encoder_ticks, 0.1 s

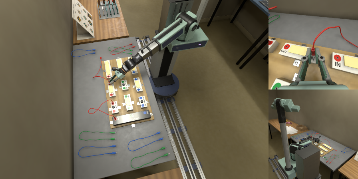R joints 68 74 63 59 -19 -18 22, 306 -702 62, 22 -81 -54, -97 -26 0, 12. Torso joints 705. Base. Camera 1033 -663 1096, -50 12 -86, 22 98 0
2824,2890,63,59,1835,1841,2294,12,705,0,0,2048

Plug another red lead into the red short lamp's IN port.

2825,2894,66,61,1857,1819,2272,0,704,0,0,2048
